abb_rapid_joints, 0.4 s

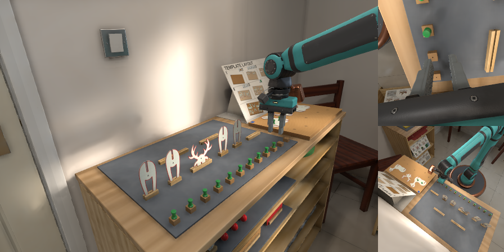R joints 3 -9 119 -1 70 66, 548 -30 67, 1 -1 -100, 94 35 0, 26. Base. Camera 47 574 377, 83 -43 -35, -48 -88 -6
MoveAbsJ [3.3,-8.8,118.5,-0.5,69.9,66.3], vmax, fine, tool0;
g_MoveTo 25.8;
Set_base [0.0,0.0,0.0];

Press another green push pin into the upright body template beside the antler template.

MoveAbsJ [-1.0,-10.5,123.6,-0.1,66.8,70.5], vmax, fine, tool0;
Set_base [0.1,-0.1,0.0];
